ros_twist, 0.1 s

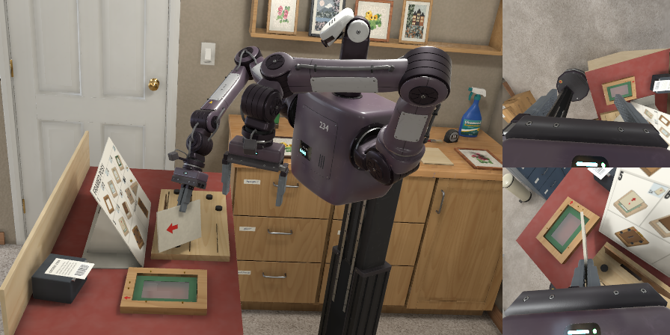R 381 -304 174, 40 35 -85, 35 -91 -21, 4. L 424 181 470, 0 0 -100, 70 -71 0, 110. Base. Camera 985 1108 1020, -47 -78 -41, -88 47 9

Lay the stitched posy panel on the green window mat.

right_twist: {linear: {x: 0.095, y: 0.163, z: -0.017}, angular: {x: 0.21, y: 0.05, z: -0.70}}
right_gripper: {position: 0.000}
left_twist: {linear: {x: 0.000, y: 0.000, z: 0.000}, angular: {x: 0.00, y: 0.00, z: 0.00}}
left_gripper: {position: 0.110}
cmd_vel: {linear: {x: 0.000, y: 0.000}, angular: {z: 0.00}}
